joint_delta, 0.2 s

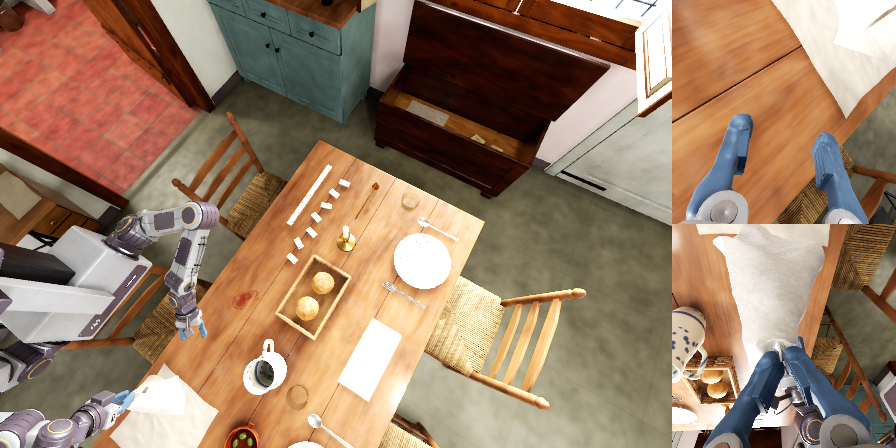R joints 166 14 24 102 12 -69 81, 360 -133 1090, -8 23 -97, -95 -32 0, 1. L joints 115 38 60 133 28 13 -49, 330 28 907, 28 -61 -74, -76 -61 21, 50. Torso joints 419. Base. Camera 776 336 1927, -21 27 -94, 85 52 -5

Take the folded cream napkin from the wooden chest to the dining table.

R503523544522559556666499 L437562489445372433247499
